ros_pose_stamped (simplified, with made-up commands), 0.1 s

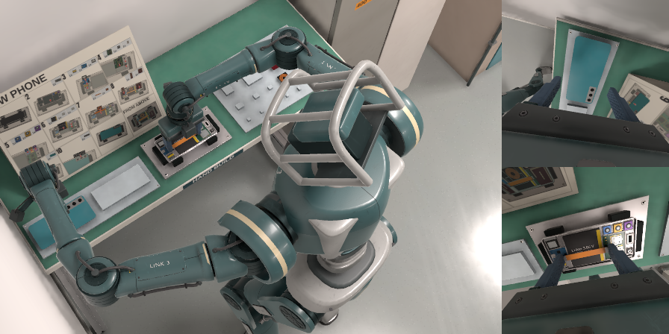R 457 53 42, -1 -1 -100, -15 -99 1, 81. L 509 432 76, 0 0 -100, 99 -16 0, 88. Base. Camera -268 618 1725, 29 -34 -90, -71 -70 4
right_pose: {position: {x: 0.4575, y: 0.0535, z: 0.0418}, orientation: {x: 0.997, y: -0.077, z: -0.003, w: 0.005}}
right_gripper: {position: 0.0814}
left_pose: {position: {x: 0.5090, y: 0.4324, z: 0.0765}, orientation: {x: 0.760, y: 0.650, z: 0.000, w: 0.000}}
left_gripper: {position: 0.0875}
base: {forward: 0.0000, left: 0.0000, turn_left: 0.000}

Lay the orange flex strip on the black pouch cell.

right_pose: {position: {x: 0.4576, y: 0.0531, z: 0.0414}, orientation: {x: 0.997, y: -0.077, z: -0.003, w: 0.004}}
right_gripper: {position: 0.0766}
